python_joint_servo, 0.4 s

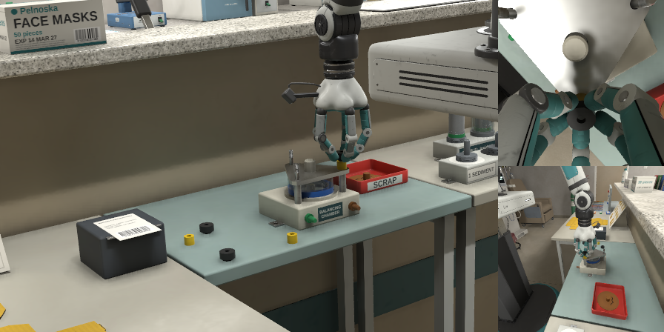R joints 5 42 115 0 24 85, 521 -37 124, 0 0 -100, 0 -100 0, 22, tips 0 -18 146, 18 -6 146, 12 16 146, -11 15 147, -18 -6 147. Torso joints 799. Base. Camera -677 972 532, 81 -53 -26, -56 -82 -6
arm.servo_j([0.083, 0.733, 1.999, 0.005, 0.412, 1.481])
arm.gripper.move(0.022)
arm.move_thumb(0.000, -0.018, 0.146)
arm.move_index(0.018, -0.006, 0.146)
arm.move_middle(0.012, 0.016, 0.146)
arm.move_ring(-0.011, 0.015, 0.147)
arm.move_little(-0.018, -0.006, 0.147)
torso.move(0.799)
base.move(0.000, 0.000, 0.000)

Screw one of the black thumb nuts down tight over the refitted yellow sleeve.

arm.servo_j([0.081, 0.732, 2.000, -0.004, 0.409, 2.357])
arm.gripper.move(0.007)
arm.move_thumb(0.000, -0.010, 0.142)
arm.move_index(0.009, -0.003, 0.140)
arm.move_middle(0.003, 0.007, 0.141)
arm.move_ring(-0.004, 0.005, 0.141)
arm.move_little(-0.005, -0.003, 0.140)
